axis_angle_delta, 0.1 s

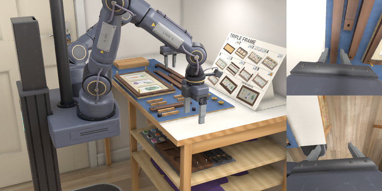R 341 -449 121, 0 0 -100, 0 -100 0, 92. L 643 343 48, 0 0 -100, -100 -2 0, 39. Camera -257 -1450 653, 35 86 -37, 92 -38 -3

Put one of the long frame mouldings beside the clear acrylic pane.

right position: 0.0 0.0 0.0; rotation: -1.00 0.06 -0.04 0.1
left position: 0.0 0.0 -0.7; rotation: 0.00 -1.00 -0.06 0.1
